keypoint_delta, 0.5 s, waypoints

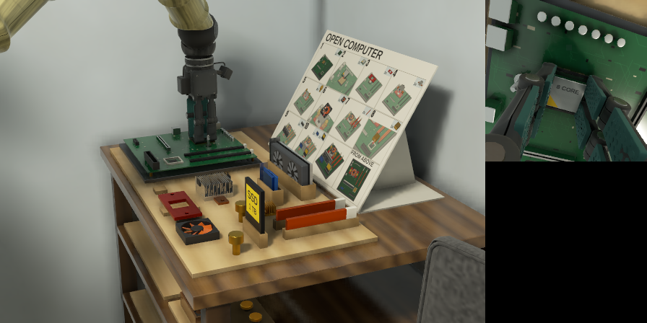R -98 488 1525, 1 100 0, 37 0 -93, 32. Camera 544, 0 35 94, 100 1 0

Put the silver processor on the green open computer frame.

R500500500495501514506500486
